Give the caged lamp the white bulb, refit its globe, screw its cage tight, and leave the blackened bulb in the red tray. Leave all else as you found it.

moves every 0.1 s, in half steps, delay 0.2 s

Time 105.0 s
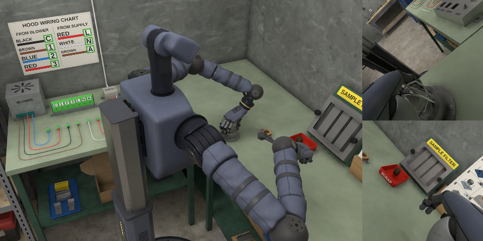C535 R602724492514598513573481566070t515504624i524589626m506589625r490540566l479539560e565690390 L555754590500600499595500532061t518488625i521412625m503413626r487420622l473418610e511677611

L496496499502522499500
L498496501500526500500t493455485
L498500500500498500500
Lt490455485
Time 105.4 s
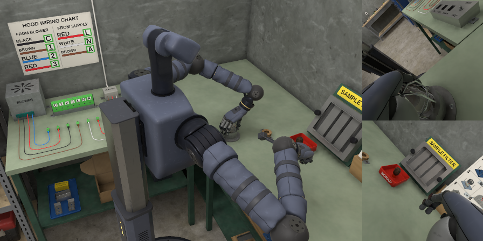C535 R602724492514598513573481566070t515504624i524589626m506589625r490540566l479539560e565690390 L555754589500600500597500525061t521489625i520412625m503414626r487420622l473418610e511676611

hold
hold
hold
Lt496462491i501525498m502513498
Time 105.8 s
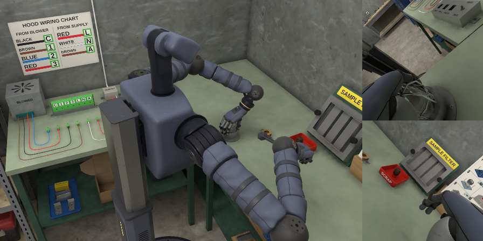C535 R602724492514598513573481566070t515504624i524589626m506589625r490540566l479539560e565690390 L554755589500600500596500528061t517489624i520412625m503414626r487420622l473418610e511677611

L498498500500506498500t496485498i500509500m501505499
L498498501t500501500i500499500m500499500r500499500l500499500
Lt499502500i500498500m500498500r500498500l500498500
L496498501t499502500i500497500m500497500r500496500l500496500
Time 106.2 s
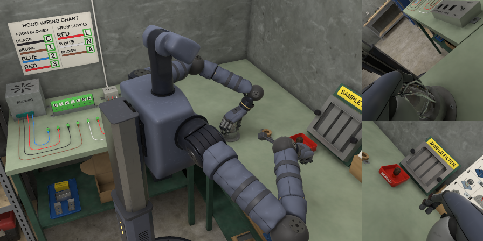C535 R602724492514598513573481566070t515504624i524589626m506589625r490540566l479539560e565690390 L554754589500600500596500528062t518490625i521412625m503414626r487420622l473418610e511677611

L496494501t500503499i500496500m500496500r500495500l500495500
L498466501502500500500t499512499i500490500m500490500r500488500l500490498
L500434500500492500500t499518499i500486499m501486500r500485500l500487496e493462511
L500420498500468500500t498512500i501492500m501491500r500487500
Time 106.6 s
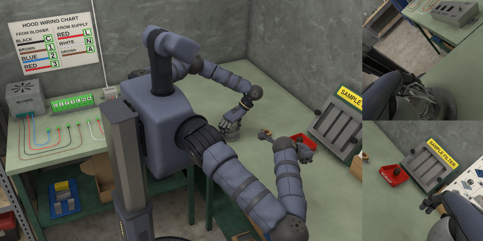C535 R602724492514598513573481566070t515504624i524589626m506589625r490540566l479539560e565690390 L554754590500600500597500526070t517495624i520408625m503411625r487416622l472414610e510677612

L498424500500444500500t499502500i501500500m501498500
L498430501500432500500t499496501i500505501
Re500500498 L499434504499430498500e451472534
L497440512497430495500e440474535
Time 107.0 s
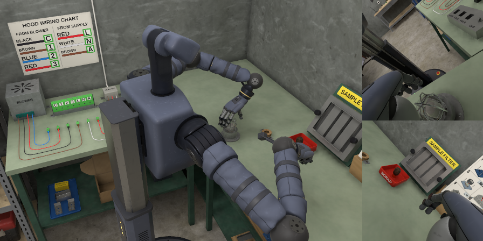C535 R602724492514598513573481566070t515504624i524589626m506589625r490540566l479539560e565690390 L554739589500600501588499547096t515509624i521397625m504399626r487400622l473403606e506669616

L493448521496432493500t500499500e425478538
L490462535493432488500e413486539
L487472546490434483500
L485480556487436478500
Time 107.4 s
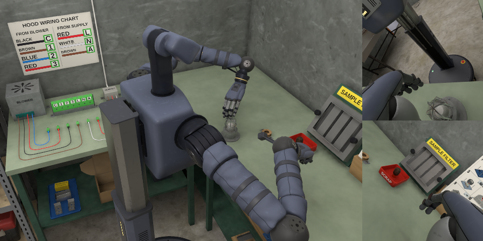C535 R602724492514598513573481566070t515504624i524589626m506589625r490540566l479539560e565690390 L553726592503600500554498584091t515506625i521401626m504400626r487400622l473403606e493664623

L484486560485436478500
L483490562483436477500
L483488562480438479500e394512506
L483488562478440478500e401508501
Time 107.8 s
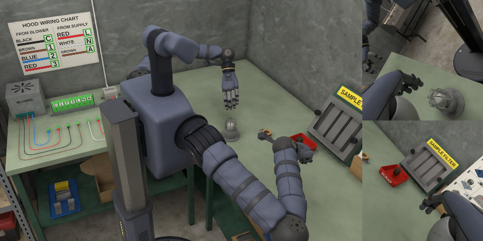C535 R602724492514598513573481566070t515504624i524589626m506589625r490540566l479539560e565690390 L551721603519598496507502600090t515506625i521401626m504400626r487400622l473403606e470665630

L484490558476444480500
L486492552476450482500
L489492545479458485500
L491494537482466488500
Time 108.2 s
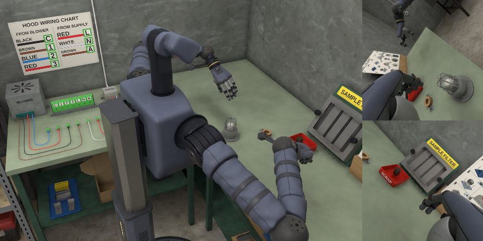C535 R602724492514598513573481566070t515504624i524589626m506589625r490540566l479539560e565690390 L548719616536593493465520591090t515506625i521401626m504400626r487400622l473403606e449668631

L494496527484474490500
L495496521487482493500
L496498516491486496500
L498500510
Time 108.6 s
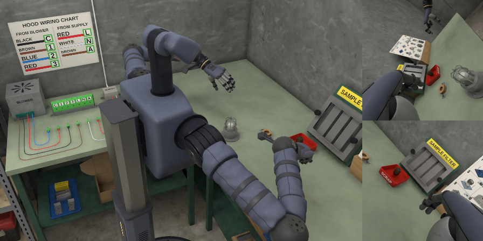C535 R602724492514598513573481566070t515504624i524589626m506589625r490540566l479539560e565690390 L546717624547588491445537575090t515506625i521401626m504400626r487400622l473403606e438670629

hold
L500498500500500500500
hold
hold
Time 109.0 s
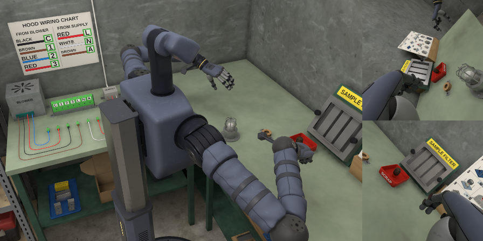C535 R602724492514598513573481566070t515504624i524589626m506589625r490540566l479539560e565690390 L546717626549587491441541570090t515506625i521401626m504400626r487400622l473403606e436670628

hold
hold
hold
hold
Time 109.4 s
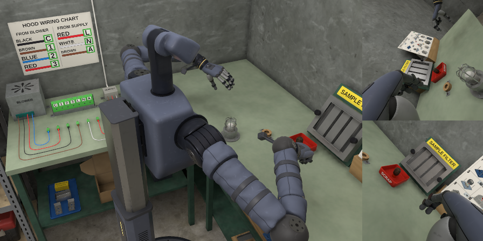C535 R602724492514598513573481566070t515504624i524589626m506589625r490540566l479539560e565690390 L546716626549587491441541570090t515506625i521401626m504400626r487400622l473403606e436670628

hold
hold
hold
hold
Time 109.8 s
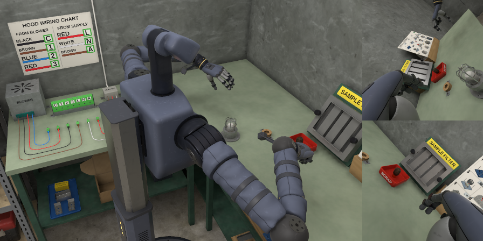C535 R602724492514598513573481566070t515504624i524589626m506589625r490540566l479539560e565690390 L546717626549587491441541570090t515506625i521401626m504400626r487400622l473403606e436670628

done
